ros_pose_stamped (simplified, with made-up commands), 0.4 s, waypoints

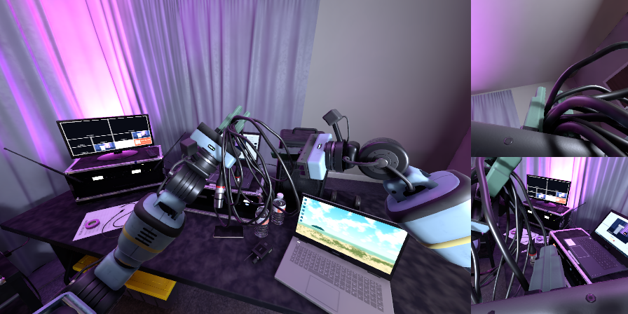R 564 20 537, 40 89 -20, 89 -32 33, 0. L 534 109 640, 49 -51 71, -15 -85 -51, 13. Head 14 23. Camera 139 23 701, 89 23 -39, 25 -97 0
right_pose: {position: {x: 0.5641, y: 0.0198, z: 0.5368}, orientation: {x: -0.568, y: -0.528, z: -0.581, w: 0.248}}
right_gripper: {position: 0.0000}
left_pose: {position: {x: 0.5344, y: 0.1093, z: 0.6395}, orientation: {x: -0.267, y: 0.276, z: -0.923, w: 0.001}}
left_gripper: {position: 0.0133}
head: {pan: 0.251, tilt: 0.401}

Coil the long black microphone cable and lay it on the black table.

right_pose: {position: {x: 0.5227, y: 0.0388, z: 0.4798}, orientation: {x: -0.568, y: -0.528, z: -0.581, w: 0.249}}
left_pose: {position: {x: 0.5342, y: 0.1094, z: 0.6396}, orientation: {x: -0.271, y: 0.275, z: -0.923, w: 0.000}}
left_gripper: {position: 0.0333}
head: {pan: 0.254, tilt: 0.401}
